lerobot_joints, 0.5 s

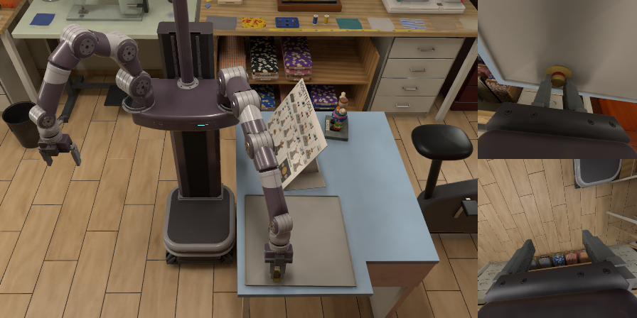R joints 43 8 37 96 0 39 -43, 323 -432 248, 0 0 -100, 0 100 0, 94. L joints 17 85 13 31 12 32 -27, 662 345 25, 35 -1 -94, 2 100 0, 25. Torso joints 813. Base. Camera 1305 183 1374, -66 2 -75, 1 100 1
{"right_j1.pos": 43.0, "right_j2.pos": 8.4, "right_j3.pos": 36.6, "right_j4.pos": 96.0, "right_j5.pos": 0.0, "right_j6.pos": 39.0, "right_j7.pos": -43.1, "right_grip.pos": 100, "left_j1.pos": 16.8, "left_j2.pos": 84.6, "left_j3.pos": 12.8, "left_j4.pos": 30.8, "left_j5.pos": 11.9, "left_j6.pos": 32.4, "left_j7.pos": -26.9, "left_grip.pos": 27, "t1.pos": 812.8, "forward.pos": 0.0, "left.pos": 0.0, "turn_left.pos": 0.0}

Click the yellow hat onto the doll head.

{"right_j1.pos": 43.1, "right_j2.pos": 8.3, "right_j3.pos": 36.7, "right_j4.pos": 96.1, "right_j5.pos": 0.1, "right_j6.pos": 38.9, "right_j7.pos": -43.2, "right_grip.pos": 100, "left_j1.pos": 17.4, "left_j2.pos": 75.2, "left_j3.pos": 17.8, "left_j4.pos": 37.4, "left_j5.pos": 12.1, "left_j6.pos": 30.6, "left_j7.pos": -27.4, "left_grip.pos": 16, "t1.pos": 812.9, "forward.pos": 0.2, "left.pos": 0.1, "turn_left.pos": 0.0}
